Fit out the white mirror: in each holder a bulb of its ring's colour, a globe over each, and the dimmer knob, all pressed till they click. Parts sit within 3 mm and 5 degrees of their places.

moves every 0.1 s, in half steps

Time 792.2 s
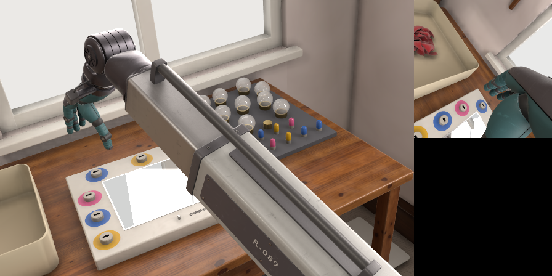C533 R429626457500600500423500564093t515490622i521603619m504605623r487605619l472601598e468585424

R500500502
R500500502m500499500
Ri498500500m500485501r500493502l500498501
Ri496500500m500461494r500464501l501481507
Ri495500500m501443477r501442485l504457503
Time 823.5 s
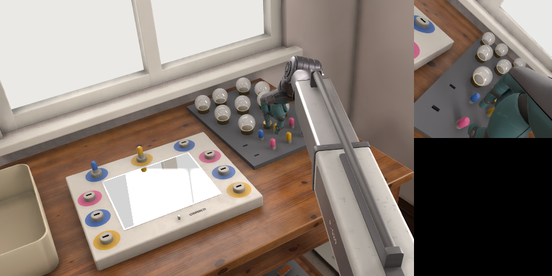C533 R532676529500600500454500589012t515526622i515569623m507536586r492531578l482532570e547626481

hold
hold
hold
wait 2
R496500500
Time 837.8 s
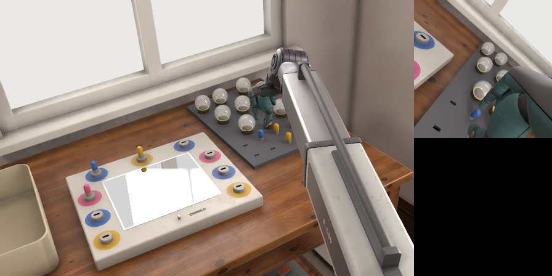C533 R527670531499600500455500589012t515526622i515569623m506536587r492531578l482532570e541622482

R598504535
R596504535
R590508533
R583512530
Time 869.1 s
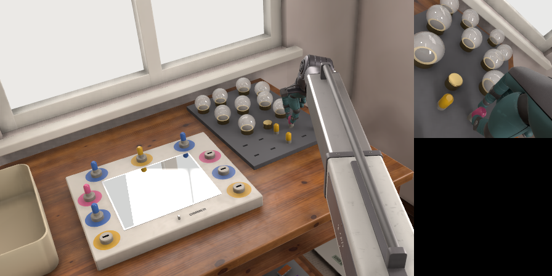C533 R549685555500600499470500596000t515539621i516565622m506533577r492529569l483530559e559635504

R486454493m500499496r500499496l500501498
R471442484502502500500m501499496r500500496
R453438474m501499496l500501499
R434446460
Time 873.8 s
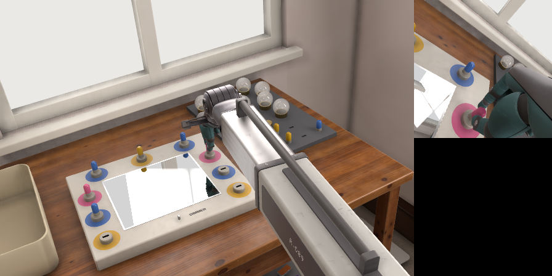C533 R487678518498600507476493597000t515539622i516565623m507532570r492529564l483531556e505631464

R498504500t500499500i500501500r499500500l501500500
Rr499500500l500500499
R500498500t500499500r500500499l499500500
R498492500t500499500i500501500r501500500l500500501
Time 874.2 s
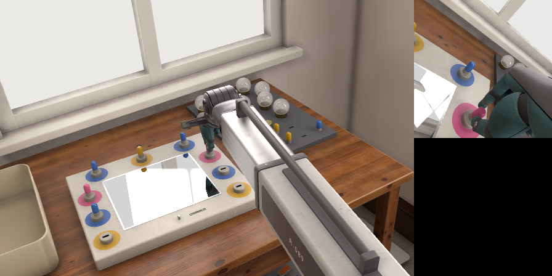C533 R487678518498600507476493597000t515537622i516567623m507532570r492529564l482531556e505631464

R498484500t500497500i500503500
R498476502t500493500i500506500m500500503r500500503l501500504
R500470508t500490500m500501507r499500503l501499506
R499476522i499504500m499500509r499501509l500500506
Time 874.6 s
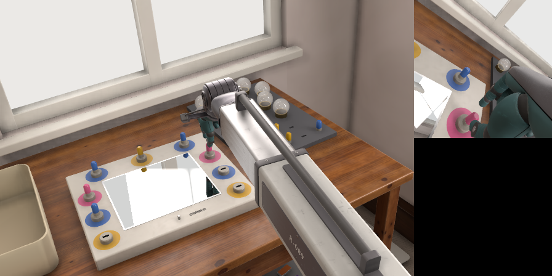C533 R487673519498600507476493597008t515529622i516572623m507532575r492529568l483531560e505627464

R496486536t500495500i499501500m499503510l500501508
R496500534i499499500l500501507
R497510522i500498500m500501503r500501503l500501504
R500516508i500498500m500501503r500501503l500501502
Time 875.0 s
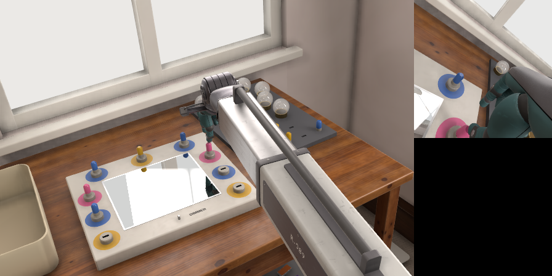C533 R486674524498600507476493597012t515526622i515572623m506534583r492530575l482532567e505627471

R500520498i500497500m500501503l500501502
R502522494r499501502l500501502
R502526494m500501502
R500528496t499495502l500500502
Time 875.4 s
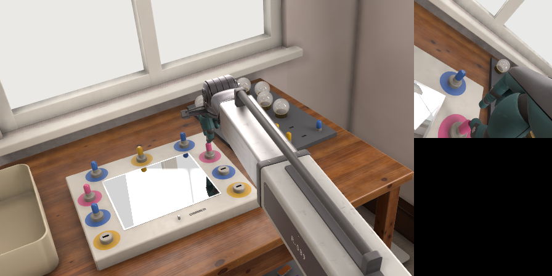C533 R487675523497600507476493597004t516534619i515569623m506536586r491531578l482533569e505628470

R500528500t499491503
R500526502t498488504
Rt498486505
Rt497483506
Rt497481506
R500522502t497479507
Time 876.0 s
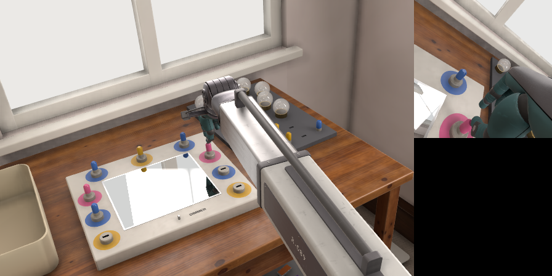C533 R487675523497600507476493597003t517535618i515569623m506536587r491532579l482532570e505629470

R498516504t496478507
R498508508t496476506
R498500508t497476505
R502490506t497477503
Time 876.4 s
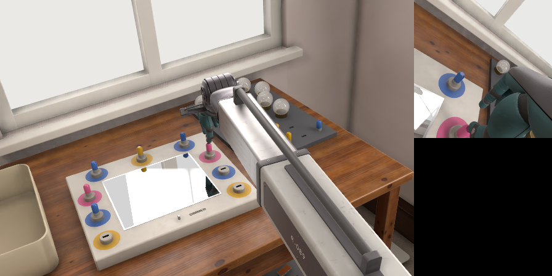C533 R486674524498600506476493597012t515525623i515569623m506536587r491532579l482532570e505627471

R516482505502498500500
R536472508t501507498
R557476511500496498500t502515498
R575486516498492498500t502514498
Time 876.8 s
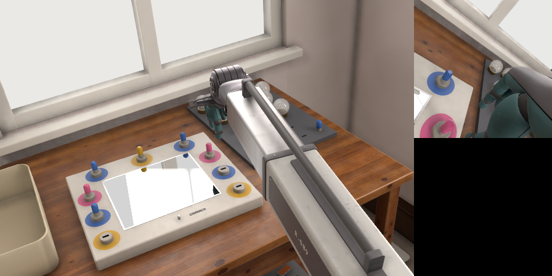C533 R494669526498600507475493596019t514518624i515569623m506536587r491532579l482532570e511623472

R589496519496488498500t501508498
R595500519496486498500
R595502519496486498500
R595504519494486498500
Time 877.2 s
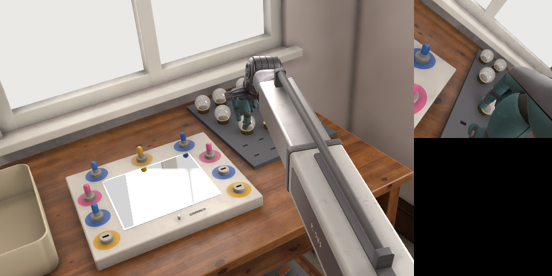C533 R513669530499600504465496594011t515526622i515569623m506536587r491532579l482532570e530622478

R595506519494486498500
R593506519496486498500
R587510517498488498500
R577516516498492498500
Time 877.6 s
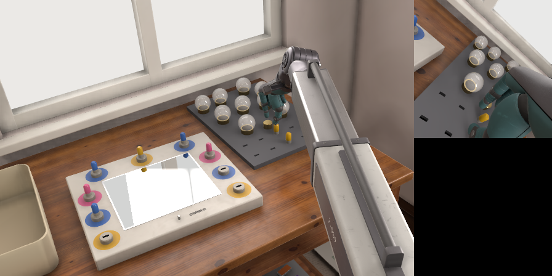C533 R534670533500600501456499590011t515526622i515569623m506536587r491532579l482532570e549622484

R559520513
R542522508
R522522503
R510518503
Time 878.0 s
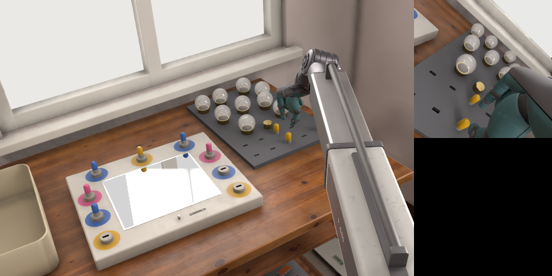C533 R544675535500600500455500589011t515526622i515569623m506536587r491532579l482532570e557626487

R502510502
hold
hold
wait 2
R496500500
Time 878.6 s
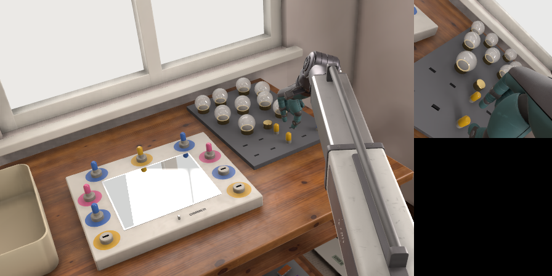C533 R544676535500600500455500589011t515526622i515569623m506536587r491532579l482532570e558627487

hold
R496500500
hold
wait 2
R498512500
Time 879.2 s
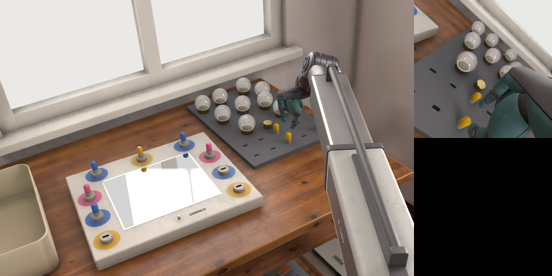C533 R544676535500600500455500589011t515526622i515569623m506536587r491532579l482532570e557627487

R498524500
R498534500
R500536500498498500500
R500534500
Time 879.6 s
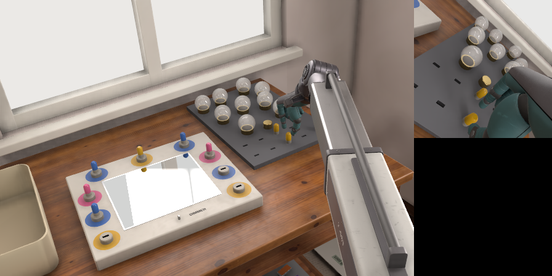C533 R544683535500600500454500589011t515526622i515569623m506536587r491532579l482532570e558633487

R498526500500500500500i500496500
R498516500t500504500i501493499
R498508498
Rt500504500
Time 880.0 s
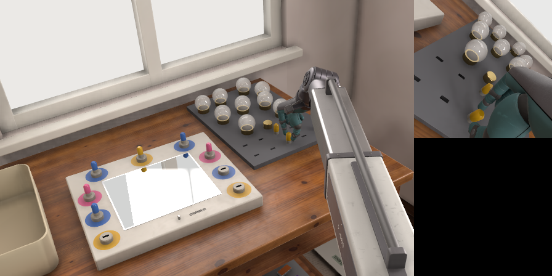C533 R544687535500600500454500589006t515529622i516563622m506536587r491532579l482532570e558636487

R498502500t500504500i500501500
Rt500504500
Rt500504500
Rt500504500i500502500
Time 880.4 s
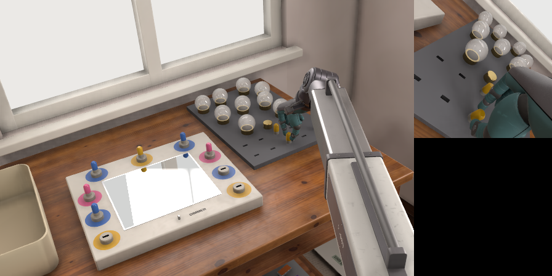C533 R544687535500600500454500589001t515533622i516564622m506536587r491532579l482532570e558636487

R498500500t500504500i500503501
Rt500504500i499506501
Rt500504500
Rt500504500
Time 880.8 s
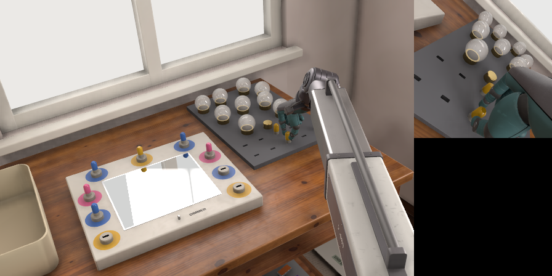C533 R544687535500600500454500589000t515538622i515569623m506536587r491532579l482532570e558637487

Rt500504500
Rt500504500i500501500
Rt500503498i501494499
Rt500508496i501488498m500499497r500499497l501500498
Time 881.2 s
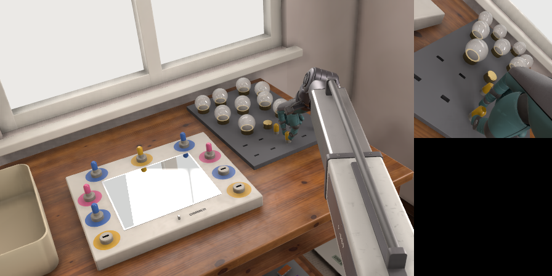C533 R544687535500600500454500589000t516539623i515569623m506537587r491532579l482532570e558636487

Rt501512494i502484497m500498496r501499496l502499496
Rt501513494m500498496r501499496
R498500500m500498496r500499496l502499496
Rm500498496r500499496l501499496
Rm500498496r500499496l501499496
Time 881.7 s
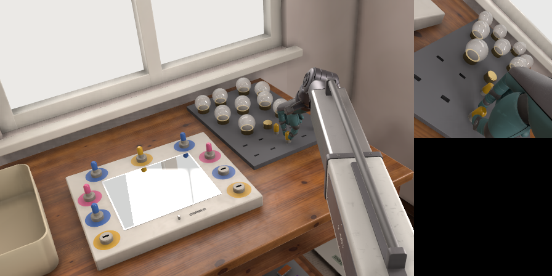C533 R544687535500600500454500589000t515540621i515565623m506535583r492530574l484531565e558637487

Rm500498496r500499496l501499496
Rm500499496r500499496
Rm500499496r500499496l500500498
Rm501499496r500499496l500501498
Rm501499496r500499496
R498494500m500499496r500500496l500501499
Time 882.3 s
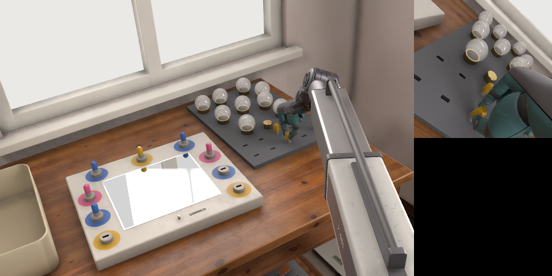C533 R544687535500600500454500589000t515540621i515565623m507533577r492528567l484530558e558637487

R496484500m500499496l500501499
R492470496m500499496
R487456489
R469446476m500500497r500501497
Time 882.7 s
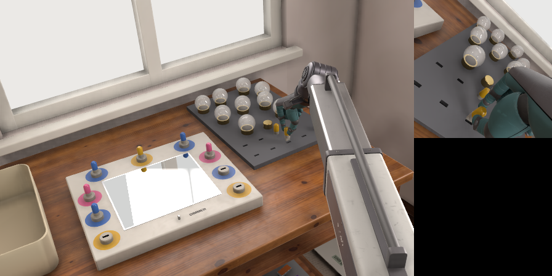C533 R543681534500600500454500589000t515540621i515565623m507532572r492528565l483531557e557632486

R450444463
R433454448
R419470438502502500500
R413484433
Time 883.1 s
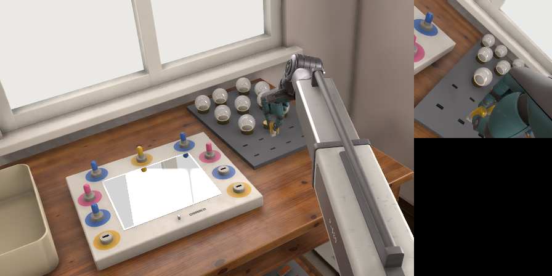C533 R532672526500600500455500589000t515540621i515565623m507532571r492529564l483531556e545624475

R411492433
R411496433500502502500
R411496431
R411494431502502502500
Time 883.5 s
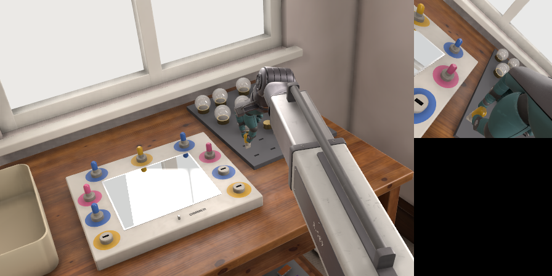C533 R511670509500600502456498590000t515540621i515565623m507532571r492529564l483531556e530623460

R411494433
R413496433
R413496433502502502500
R411494431
